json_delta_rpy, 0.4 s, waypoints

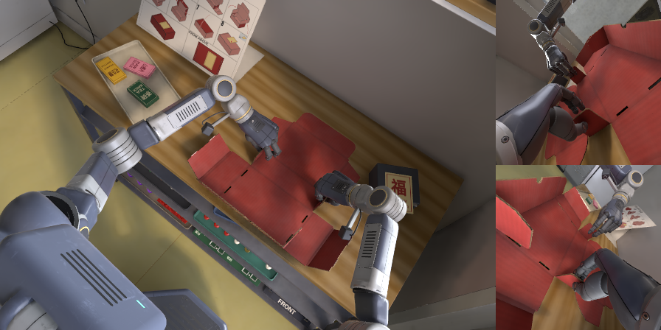R 618 -108 873, 15 5 -99, -1 100 5, 0, tips 12 38 124, 23 50 125, 6 51 123, -10 43 56, -22 42 51. L 615 103 880, 16 -23 -96, 0 97 -23, 23, tips 15 -25 124, 24 -63 126, 5 -64 125, -10 -41 59, -22 -41 53. Base. Camera 121 -151 1889, 38 23 -89, 65 -76 8

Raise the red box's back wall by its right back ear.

{"right": {"position": {"x": 0.0, "y": -0.3, "z": -4.6}, "rotation": {"roll": 0.0, "pitch": 0.1, "yaw": 0.0}, "thumb": {"thumb_x": 5.6, "thumb_y": 23.9, "thumb_z": -9.9}, "index": {"index_x": -3.3, "index_y": -15.0, "index_z": -6.9}, "middle": {"middle_x": 0.0, "middle_y": -5.0, "middle_z": -2.0}, "ring": {"ring_x": -0.1, "ring_y": 0.2, "ring_z": -0.2}, "little": {"little_x": 0.3, "little_y": 0.1, "little_z": 0.1}}, "left": {"position": {"x": -0.5, "y": -29.7, "z": -4.9}, "rotation": {"roll": -14.3, "pitch": -0.8, "yaw": -2.2}, "grip": 0.66, "thumb": {"thumb_x": 0.0, "thumb_y": 20.0, "thumb_z": -0.1}, "index": {"index_x": -0.4, "index_y": -21.6, "index_z": -1.0}, "middle": {"middle_x": 1.0, "middle_y": -20.3, "middle_z": 0.0}, "ring": {"ring_x": 0.0, "ring_y": 0.7, "ring_z": 5.1}, "little": {"little_x": 0.6, "little_y": 1.8, "little_z": 4.7}}, "base": {"forward": -0.1, "left": -0.1, "turn_left": 0.0}}
